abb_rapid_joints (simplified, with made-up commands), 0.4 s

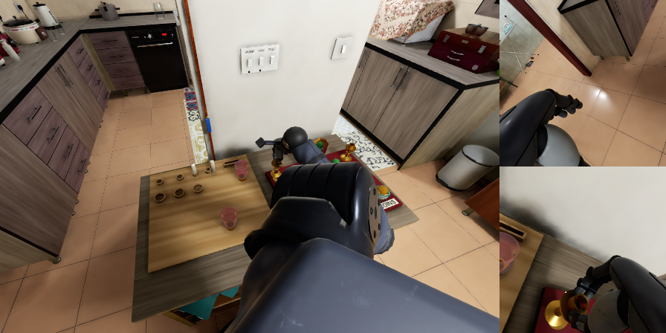R joints -31 28 52 113 25 -75 30, 261 -627 148, 0 1 -100, 53 -85 0, 18, tips 15 29 124, 24 62 125, 6 62 125, -10 43 56, -22 42 51. L joints 60 92 -67 141 52 -69 69, 400 340 297, 0 0 -100, -98 -20 0, 96, tips 15 12 123, 21 -106 124, 4 -106 125, -13 -107 122, -28 -104 102. Torso joints 815. Base. Head -61 47. Camera 88 -70 726, 33 -60 -73, -88 -48 0
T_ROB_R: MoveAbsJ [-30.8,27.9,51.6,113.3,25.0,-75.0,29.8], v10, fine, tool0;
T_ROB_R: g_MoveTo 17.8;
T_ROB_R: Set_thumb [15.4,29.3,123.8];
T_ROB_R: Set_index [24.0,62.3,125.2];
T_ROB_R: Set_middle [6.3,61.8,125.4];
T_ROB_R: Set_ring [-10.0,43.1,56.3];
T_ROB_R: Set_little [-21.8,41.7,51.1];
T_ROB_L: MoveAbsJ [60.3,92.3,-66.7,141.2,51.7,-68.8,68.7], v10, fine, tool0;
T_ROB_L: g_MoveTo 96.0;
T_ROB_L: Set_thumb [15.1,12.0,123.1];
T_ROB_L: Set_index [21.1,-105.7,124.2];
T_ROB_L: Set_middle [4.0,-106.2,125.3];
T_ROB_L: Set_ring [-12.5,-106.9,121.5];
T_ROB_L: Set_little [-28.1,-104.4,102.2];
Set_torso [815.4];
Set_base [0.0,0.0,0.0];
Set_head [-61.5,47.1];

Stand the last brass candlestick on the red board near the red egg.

T_ROB_R: MoveAbsJ [-31.4,27.6,51.9,109.2,24.4,-71.2,29.7], v80, fine, tool0;
T_ROB_R: g_MoveTo 3.2;
T_ROB_R: Set_thumb [16.4,44.9,118.9];
T_ROB_R: Set_index [22.6,54.6,122.9];
T_ROB_R: Set_middle [5.9,52.9,121.6];
T_ROB_R: Set_ring [-10.1,43.4,56.2];
T_ROB_R: Set_little [-21.4,41.7,51.0];
T_ROB_L: MoveAbsJ [60.2,92.5,-66.7,141.2,51.6,-68.6,68.7], v10, fine, tool0;
